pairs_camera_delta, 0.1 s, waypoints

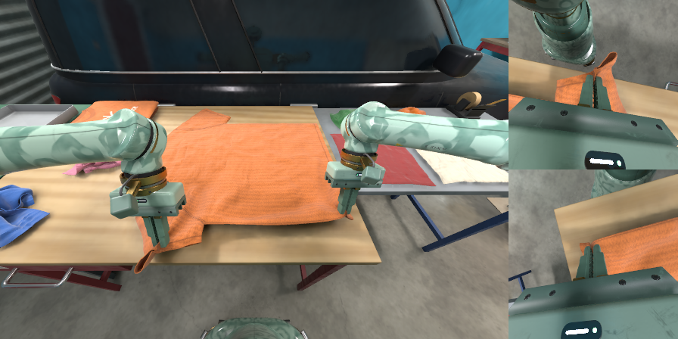R 231 100 434, 0 92 40, -100 0 0, 3. L -192 145 349, 0 94 35, -100 0 0, 4. Base. Head 0 49. Camera 1249, 0 -66 -75

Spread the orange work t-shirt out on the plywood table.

R: position x=-1 y=+22 z=-19 rotation rx=+0.7 ry=+0.1 rz=-0.2 grip=-3 | L: position x=-1 y=+23 z=-20 rotation rx=+3.7 ry=+0.0 rz=+0.1 grip=+2 | base forward=+0 left=+0 turn_left=+0.0 | head pan=+0.0 tilt=-0.1
